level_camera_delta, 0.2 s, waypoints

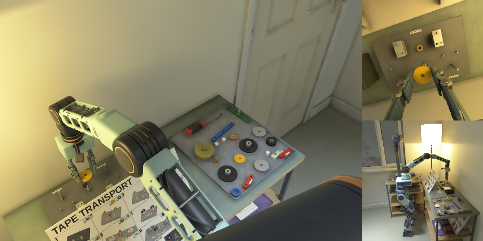R -323 922 702, 0 100 1, -78 0 -63, 43. Base. Camera 1056, 0 70 72, 100 0 0

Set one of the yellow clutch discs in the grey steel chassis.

R453499477500500501495
